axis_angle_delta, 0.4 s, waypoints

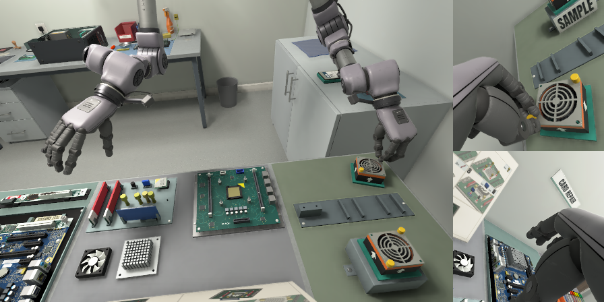R 608 -248 203, 37 -29 -88, 88 -21 43, 96, tips 15 -12 123, 26 105 124, 5 106 125, -16 106 122, -40 102 103. L 437 487 60, 5 1 -100, -94 -32 -5, 3, tips 15 -37 124, 21 -53 125, 5 -55 125, -12 -43 55, -28 -40 51. Base. Camera 960 118 536, -75 -11 -65, -8 99 -7

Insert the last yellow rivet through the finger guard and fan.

left position: 0.0 0.0 0.0; gripper: 0.6; thumb: -0.1 0.1 0.0; index: 0.0 -0.1 0.0; middle: 0.0 -0.1 0.0; ring: 0.0 0.1 0.1; little: 0.0 0.0 0.0
base: 0.0 0.0 0.0
